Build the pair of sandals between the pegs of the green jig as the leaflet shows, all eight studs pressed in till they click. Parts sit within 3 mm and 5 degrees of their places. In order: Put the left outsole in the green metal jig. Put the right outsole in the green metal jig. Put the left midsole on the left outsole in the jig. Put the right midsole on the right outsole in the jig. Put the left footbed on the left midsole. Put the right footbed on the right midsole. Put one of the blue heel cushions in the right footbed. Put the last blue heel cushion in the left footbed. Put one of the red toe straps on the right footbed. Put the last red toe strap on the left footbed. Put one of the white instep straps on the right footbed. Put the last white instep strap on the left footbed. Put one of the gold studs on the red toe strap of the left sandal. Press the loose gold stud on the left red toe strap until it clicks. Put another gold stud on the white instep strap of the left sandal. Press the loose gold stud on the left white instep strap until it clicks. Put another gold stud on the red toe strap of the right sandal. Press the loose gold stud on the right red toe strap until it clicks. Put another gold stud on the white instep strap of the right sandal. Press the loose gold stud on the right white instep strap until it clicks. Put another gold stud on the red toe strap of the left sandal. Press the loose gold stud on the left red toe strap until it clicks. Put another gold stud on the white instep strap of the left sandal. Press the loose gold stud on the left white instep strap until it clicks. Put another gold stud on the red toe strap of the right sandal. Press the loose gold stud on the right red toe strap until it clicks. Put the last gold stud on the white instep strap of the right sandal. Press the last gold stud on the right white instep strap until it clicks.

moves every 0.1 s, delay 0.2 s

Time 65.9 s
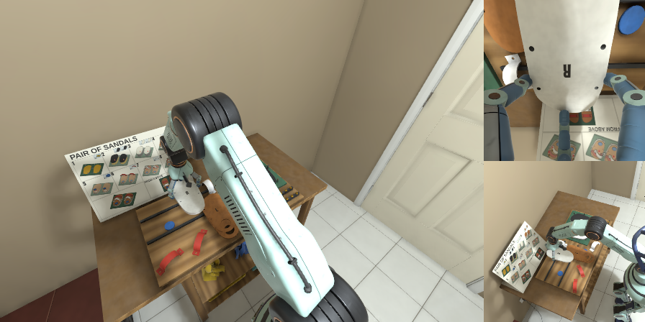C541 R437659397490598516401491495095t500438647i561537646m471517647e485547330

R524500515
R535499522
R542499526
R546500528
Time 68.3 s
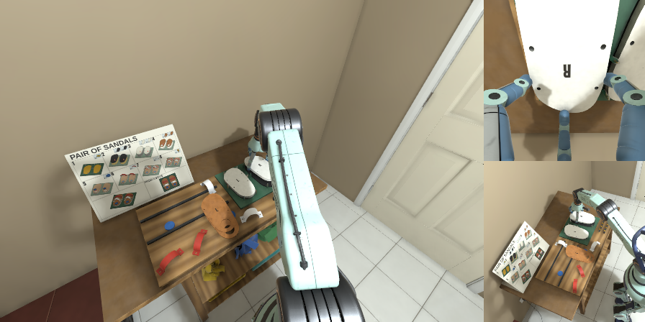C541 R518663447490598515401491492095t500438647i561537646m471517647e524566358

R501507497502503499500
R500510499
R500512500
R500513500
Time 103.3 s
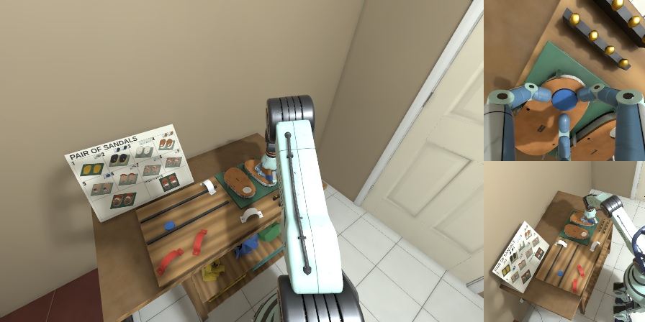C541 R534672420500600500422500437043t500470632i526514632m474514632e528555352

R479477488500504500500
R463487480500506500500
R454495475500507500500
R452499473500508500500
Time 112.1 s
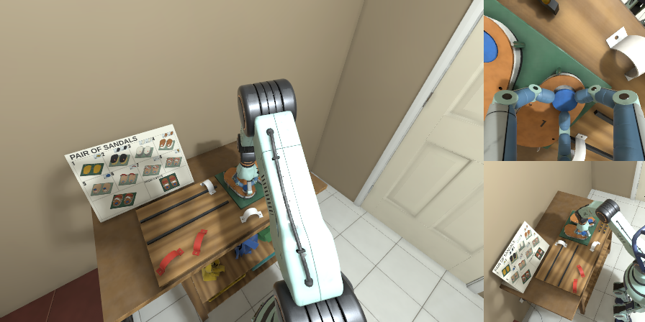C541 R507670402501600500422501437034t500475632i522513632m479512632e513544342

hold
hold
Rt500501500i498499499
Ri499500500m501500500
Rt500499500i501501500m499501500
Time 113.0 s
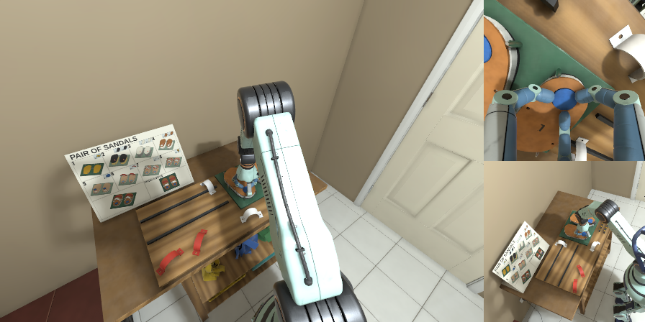C541 R506672402501600500422501437036t500474633i523514632m478513632e512545343

hold
hold
hold
R500491500
R500481500
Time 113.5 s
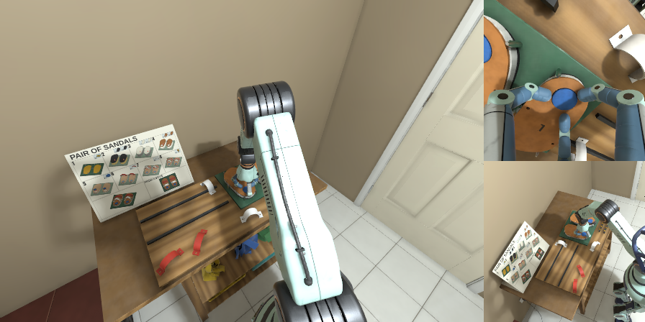C541 R506672402501600500422501437044t500470633i526515632m474515632e512545343

R500477500
R500480500
R500487501
hold
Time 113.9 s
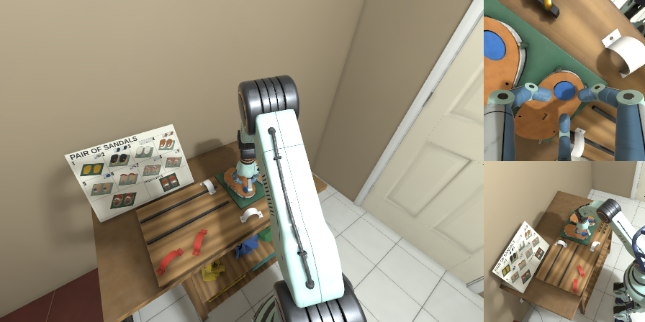C541 R506664402501600501422501437044t500470633i526515632m474515632e513542340

hold
hold
Rt500498502i502501502m498501502
Rt500487509i512506510m488506510
Rt500468515i528516515m472516515
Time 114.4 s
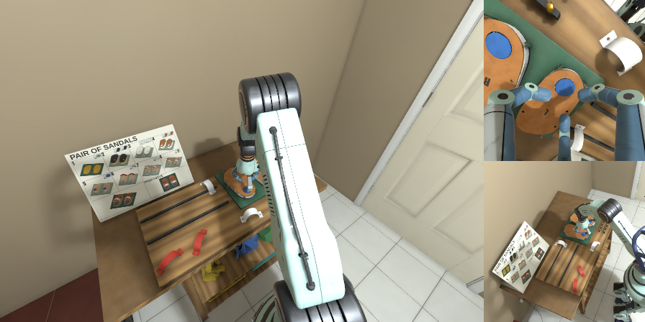C541 R506662402501600500422501437044t500470633i526515633m474515633e513540339

Rt500457512i536521512m464521512
Rt500466504i532518504m468519504
Rt500479499i519511499m480511499
Rt500491498i509505498
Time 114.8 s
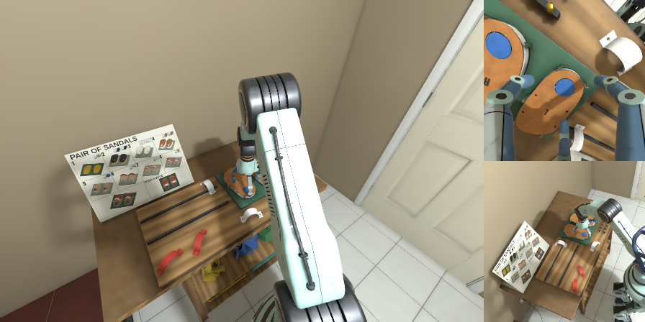C541 R506662402501600500422501437118t500432649i558533648m443533648e513540339

Ri503502499
hold
R496500494500501500500t500512500i490494500m511494500
R489500485500502500500t500513500
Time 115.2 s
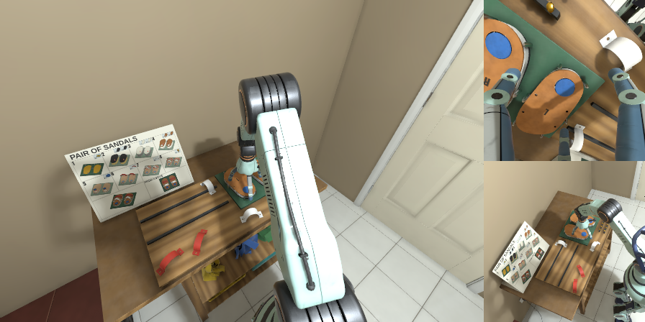C541 R506662402501600500422501437142t500419647i571541647m429541647e513540339

R481500475500504500500t500511500i491495500m509495500
R474500466500506500500t500506499i491495499m509495499
R471500462500506500500t500505500i491495500m510495500
R470501460500506500500t500505500i491495500m510495500
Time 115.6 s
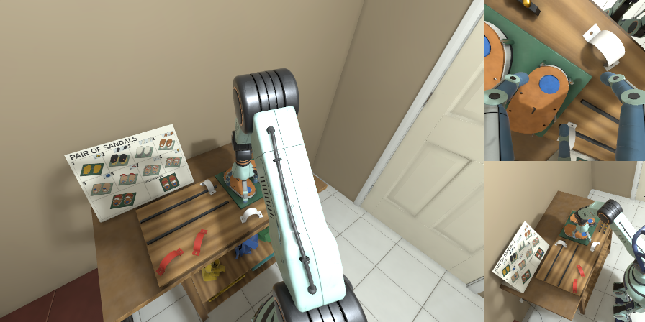C541 R500662394501600500420501441121t500432647i560534647m440534647e511537335

R470501460500506500500t500506500i490494500m510494500
R470500460499506500500t500507500i490494500m510494500
R471500461499506501500t500508500i490494500m510494500
R470501461500506501500t500508500i490494500m510494500
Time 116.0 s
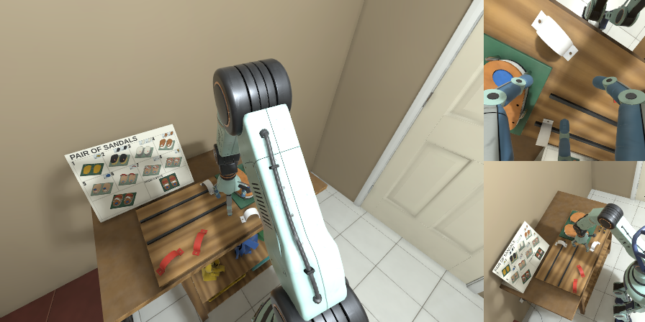C541 R485662374501600501414501450094t500440647i546527647m454526647e503531324

R470501460500507500500t500508500i490494500m510494500
R470500460499507500500t500508500i490494500m510494500
R471502461499506500500t500509500i489494500m511494500
R471503462499506501500t500512500i489494500m511494500
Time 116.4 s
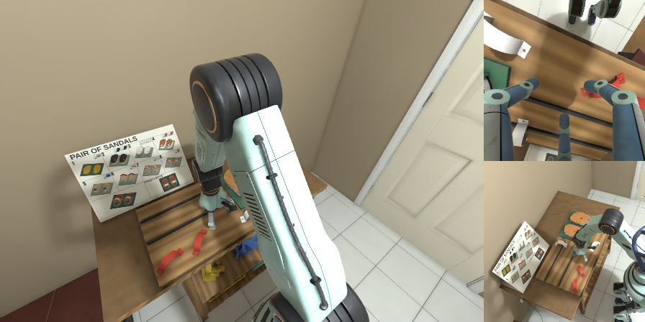C541 R473663359501600501409501458073t500449647i536521647m465520647e498528317

R476505468499505501500t500512500i495497500m505497500
R483508477500503500500t500512500i495497500m505497500
R490507487t500513500
R496503495t500507498i489494496m511494496
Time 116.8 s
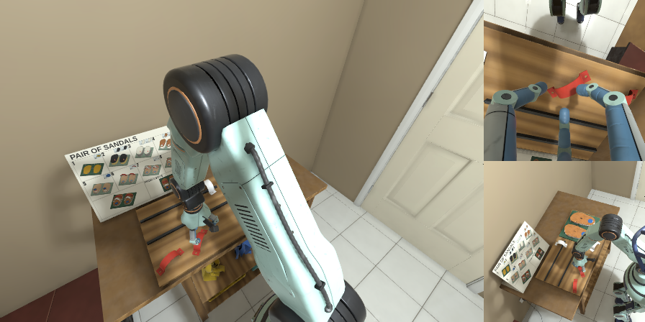C541 R461665342501600501406501465046t500465647i525515647m475514647e491527310

R499500499499500501500t500504500i499499500m501499500
Rt500502500
hold
hold
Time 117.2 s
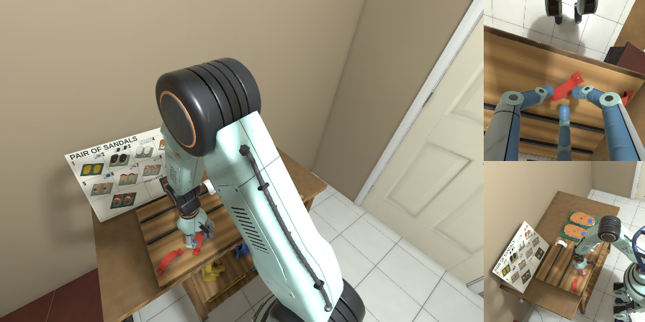C541 R460666341500600500406500466033t500472646i520511646m481511646e491528310

R499508500500501500500
R498516499
R499517499500501500500
R500513500
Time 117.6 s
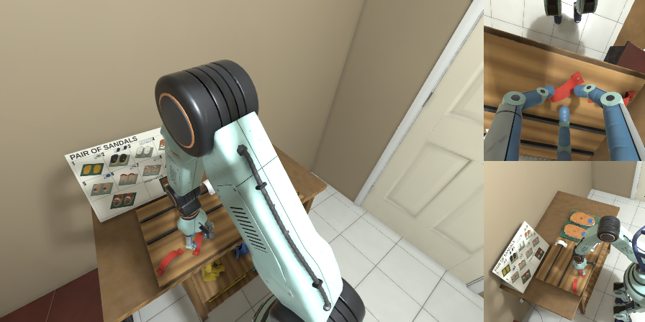C541 R460669341500600500406500466036t500474646i523513647m478513647e488530311

R501508500
hold
hold
hold
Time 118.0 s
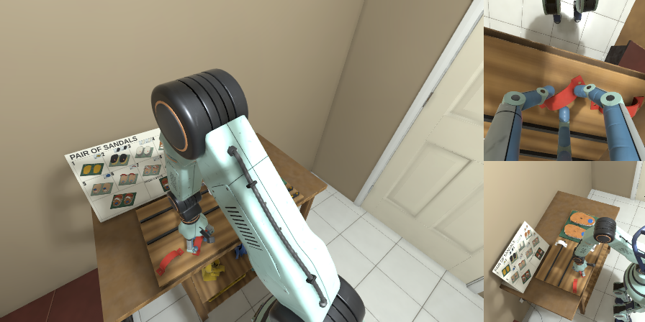C541 R460673341500600500406500467036t500474646i523513647m478513647e487532313

Rt500501501m501499501
hold
Rm502499500
Rt500502500m503499499
Rt500503500m503499499
hold
Rt500503499
Rt500504499m502498500
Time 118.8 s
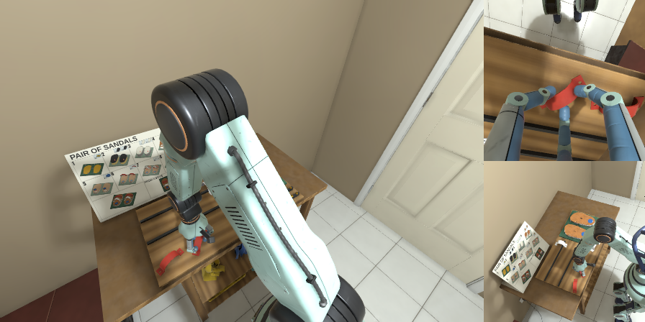C541 R460673341500600500406500467032t500477647i523513647m481512647e487532313

Rt500504498m501497499
Rt500504499m502497499
hold
Rt500503499m502497499
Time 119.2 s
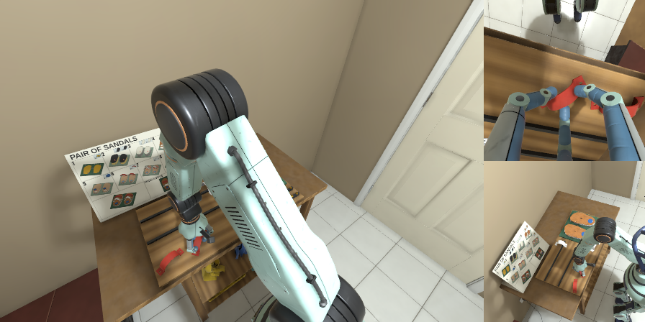C541 R460673341500600500406500467031t500479647i523513647m480512647e487532313

R500498500
R500485501
R501472503500501500500
R507469511500503500500
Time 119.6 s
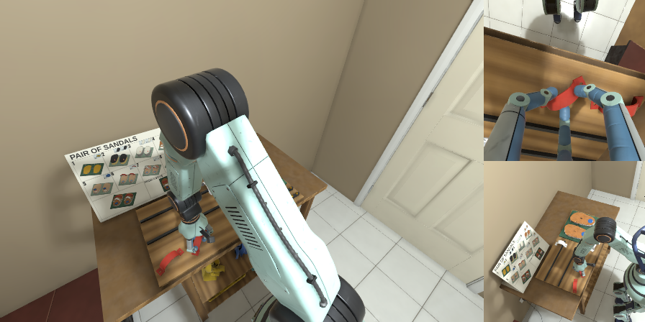C541 R460670341500600500406500467031t500479647i523513647m480512647e488530312

R511475519500504500500
R508486514
R503496505500501499500
hold
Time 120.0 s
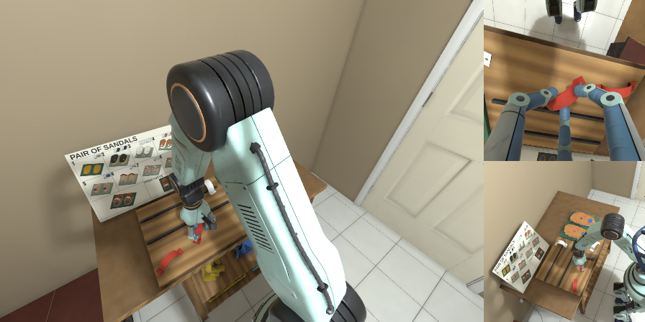C541 R463660346500600500404500471031t500479647i523513647m480512647e494525309

hold
R507500512500503500500
R514500526500506500500
R520500537500508500500
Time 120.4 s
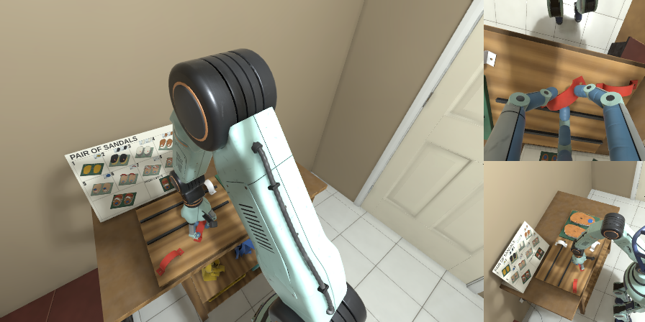C541 R464660347500600501404501472031t500479647i523513647m480512647e495525309

R525500544500509500500
R526500545500510500500
R526500546501511500500
R526500546501510499500
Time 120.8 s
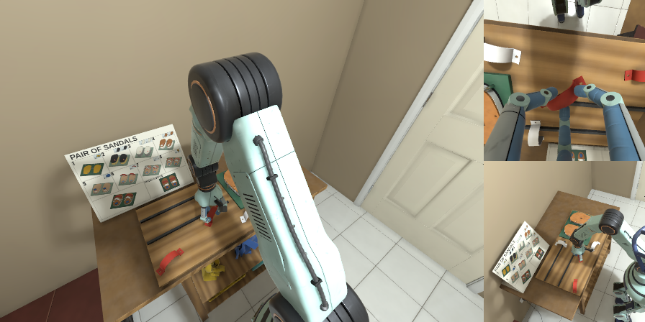C541 R473660365500600500401500484031t500479647i523513647m480512647e498528316

R527500547500510499500
R527500547500511500500
R526500546501511500500
R526500547501510499500
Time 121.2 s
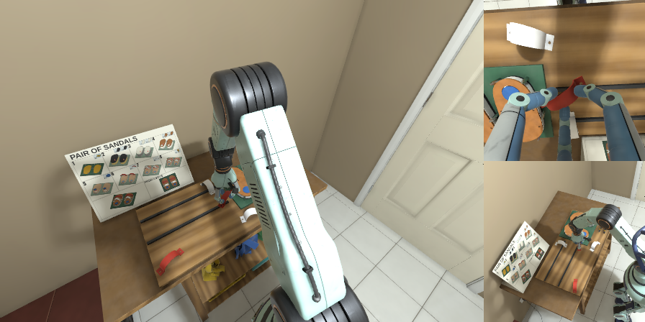C541 R487660388500600499400500503031t500479647i523513647m480512647e504535330

R526500547501510499500
R526500547501510500500
R526500546501510500500
R527501546501510500500
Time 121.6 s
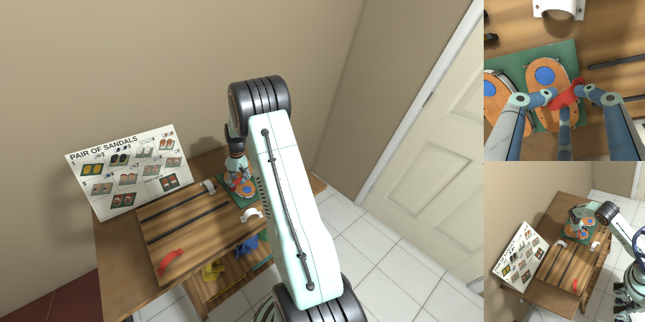C541 R497659406501600499401501517031t500479647i523513647m480512647e508541338

R527501547501511499500
R526501547501511499500
R525501544501510500500
R520502536501508500500
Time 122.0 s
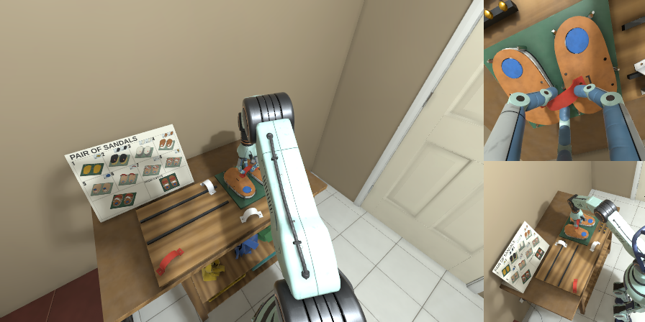C541 R510660429501600499406501534031t500479647i523513647m480512647e516557352

R514503524501505500500
R506502512
hold
hold
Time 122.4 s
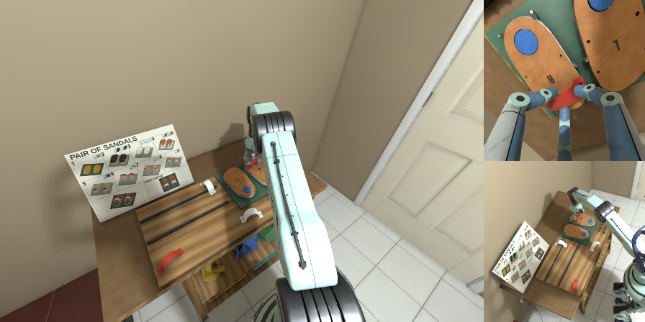C541 R517661440501600499409501542031t500479647i523513647m480512647e520568358

R500500500
R501501500
R502505500502499501500
R502509500503498502500
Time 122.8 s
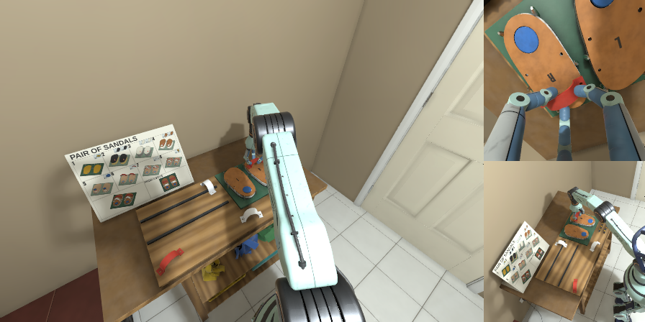C541 R517661440501600500409501542031t500479647i523513647m480512647e521569358

R502510500502498502500
R501510500
hold
R499502500
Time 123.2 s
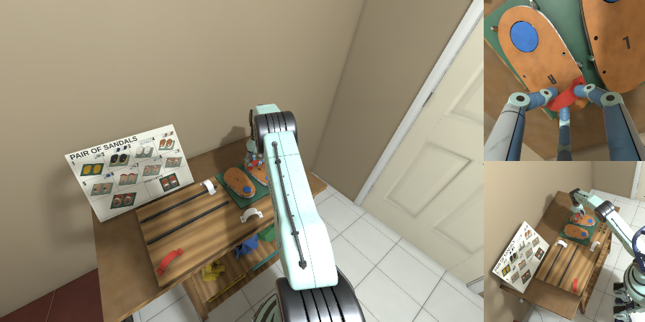C541 R518664440499600503408498539031t500479647i523513647m480512647e522568358

hold
Rt500501499
Rt500499500m499501500
hold
Rt500499500
Rt500498500m499500500
hold
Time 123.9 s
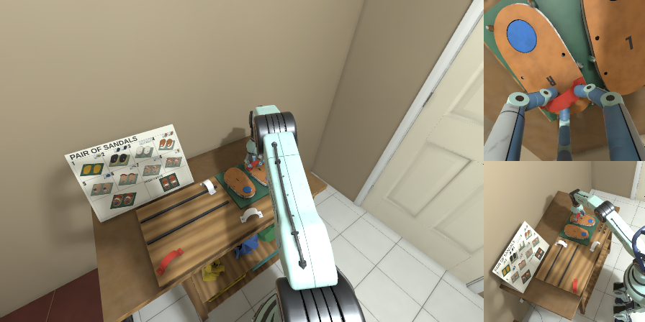C541 R517665440498600503408497539032t500478646i523513647m479512647e522569358

Rm499500500
Rt500498500
Rt500498500m499501500
Rt500498500
Rt500498501
Rm499500500
Rt500499500m499500500
hold
R500498499
R498488497m500500499
R494479492500499500500
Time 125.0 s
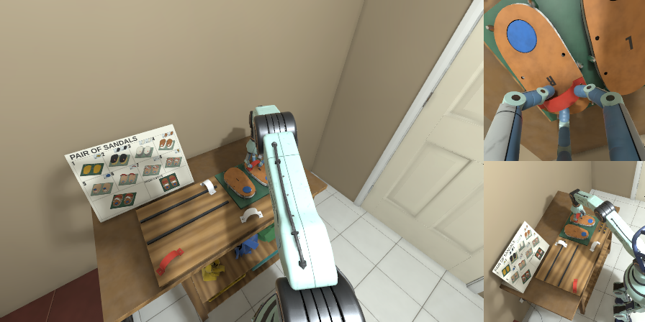C541 R517665440498600503408497539037t500474647i523513647m477513647e522569358

R485482478500498500500
R476492465500497500500
R470497457500497500500
R469499456499497500500
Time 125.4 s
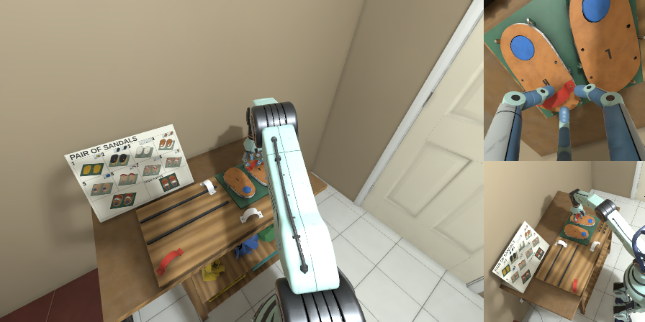C541 R513659434498600503407497538036t500474647i523513647m477513646e519561354

R470500456499497499500
R470500456499497499500
R470499457499497500500
R470499457499497500500
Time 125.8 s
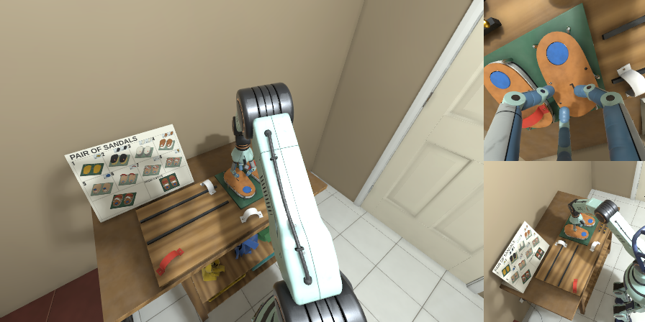C541 R499658414499600503406498533036t500474647i523513647m477513646e512546344

R471500458499497500500
R470500457499497500500
R470500458499497500500
R470500457499497500500
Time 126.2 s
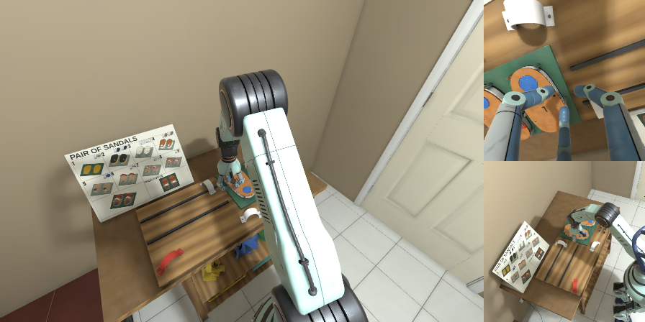C541 R484658393499600503404498528036t500474647i523513647m477513646e504536331

R470500456499497500500
R471500457499497500500
R471500457499496500500
R470500458499496500500
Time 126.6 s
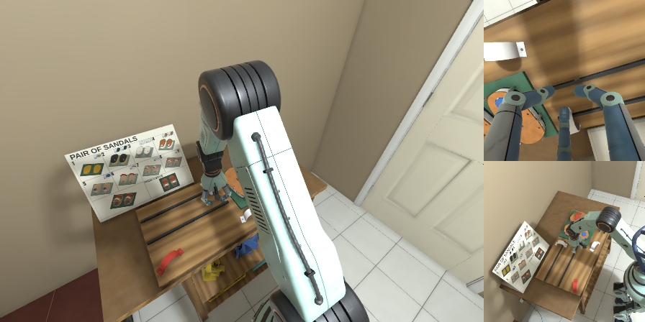C541 R473658376499600503403499525036t500474647i523513647m477513646e500532323

R470500458499497500500
R470500458499497500500
R471500457499497500500
R470500457499497500500
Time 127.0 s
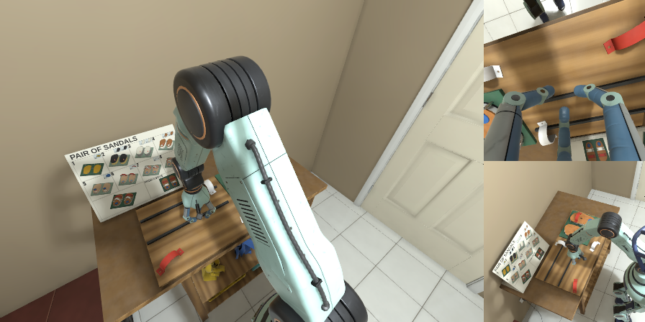C541 R458658355500600502402500519036t500474647i523513647m477513646e493528312

R471500458499497500500
R470502458499497500500
R471507459499497500500
R474512463
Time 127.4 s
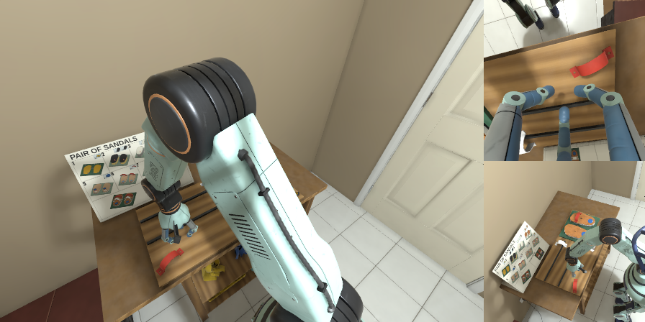C541 R446658338500600502401500515036t500474647i523513647m477513646e489527306

R481516473499498501500
R490517485
R495511494
hold
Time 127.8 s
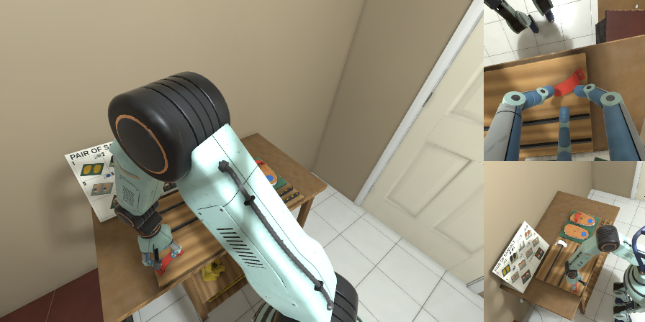C541 R436664324500600501401500512036t500474647i523513647m477513646e481529301

R500500500
hold
R500501500
R500508501500501500500
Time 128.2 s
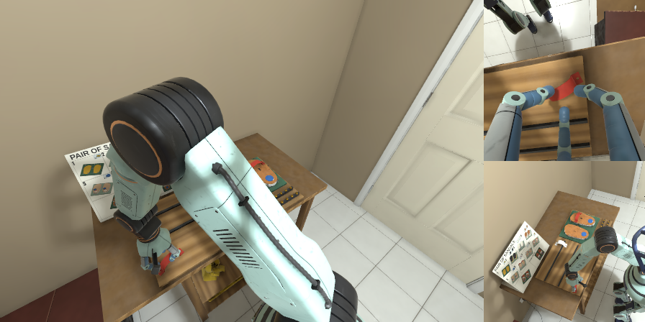C541 R435666323500600501401500512036t500474647i523513647m477513646e479531301

R499514501500502500500
R499516501
R500514500
R500507500
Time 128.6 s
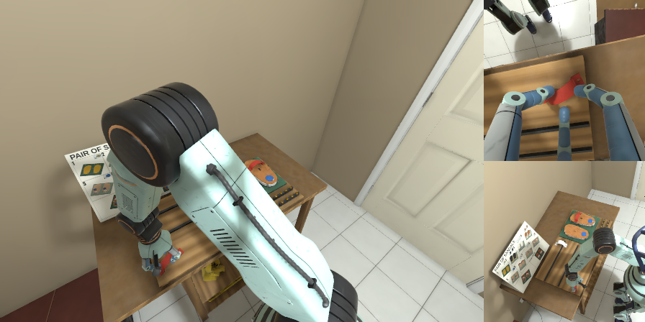C541 R435670323500600500401500513036t500474647i523513647m477513646e477533302

hold
hold
Rt500501501m501499501
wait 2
Rt500503500m502499500
hold
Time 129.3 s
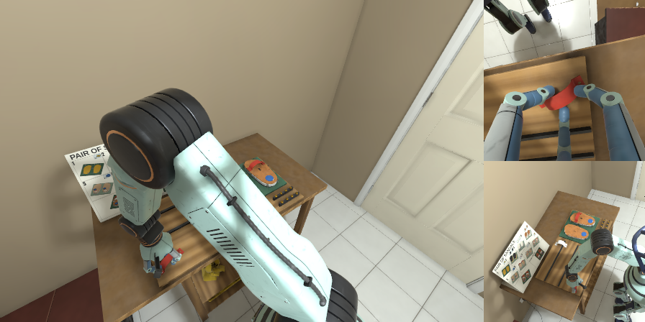C541 R435673323500600500401500513035t500474647i523513647m478512647e475535303

Rt500503500m502499500
Rt500503499m502499499
Rt500503499m502499499
Rt500503499m503498499
Rt500504499
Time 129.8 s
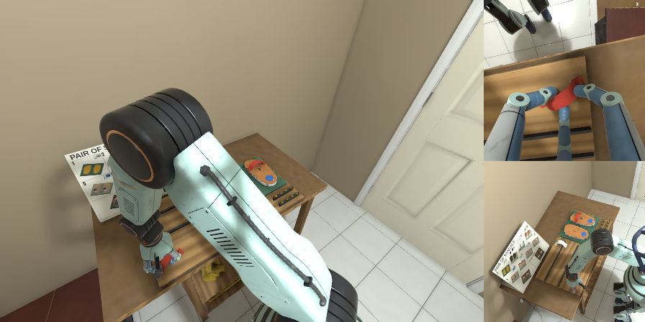C541 R435673323500600501401500513032t500478647i523513647m480512647e475535303

Rm501498500
Rm501497500
R500498500t500501499m502497499
R501485501t500500499m502497499
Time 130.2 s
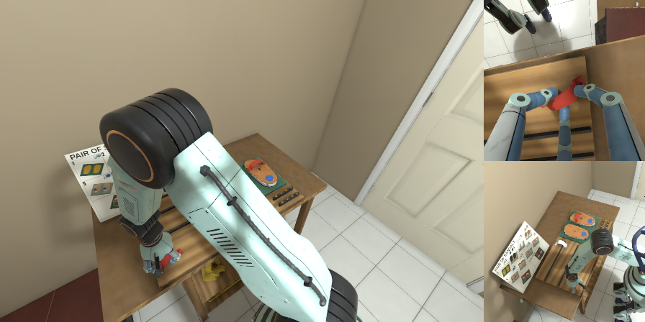C541 R435673323500600501401500513031t500480647i523513647m480513648e475535303

R502471503
R507467512500501500500
R511472519500502499500
R508484515
